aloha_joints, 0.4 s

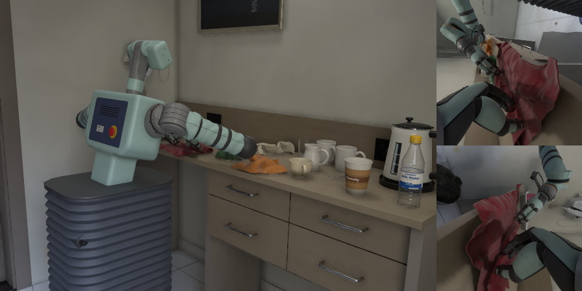R joints 72 38 -61 130 51 -82 28, 458 44 864, 64 2 -77, 6 99 8, 24, tips 13 21 104, 18 58 106, 3 57 106. L joints 17 76 -5 136 87 -50 -34, 460 229 860, 64 0 -77, -6 100 -5, 28, tips 13 -21 105, 18 -63 105, 3 -60 105. Torso joints 146. Base. Camera -797 -1386 1259, 68 70 -20, 72 -70 2
[0.289, 1.325, -0.089, 2.371, 1.510, -0.880, -0.599, 0.35, 0.013, -0.021, 0.105, 0.018, -0.063, 0.105, 0.003, -0.060, 0.105, 1.262, 0.663, -1.057, 2.264, 0.893, -1.430, 0.483, 0.30, 0.013, 0.021, 0.104, 0.018, 0.058, 0.106, 0.003, 0.057, 0.106, 0.146, 0.000, 0.000, 0.000]

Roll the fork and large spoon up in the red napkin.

[0.289, 1.325, -0.090, 2.370, 1.511, -0.880, -0.598, 0.51, 0.013, -0.012, 0.105, 0.018, -0.066, 0.105, 0.003, -0.067, 0.105, 1.261, 0.664, -1.057, 2.264, 0.893, -1.429, 0.482, 0.50, 0.012, 0.013, 0.104, 0.018, 0.066, 0.105, 0.004, 0.066, 0.105, 0.146, 0.000, 0.000, 0.000]
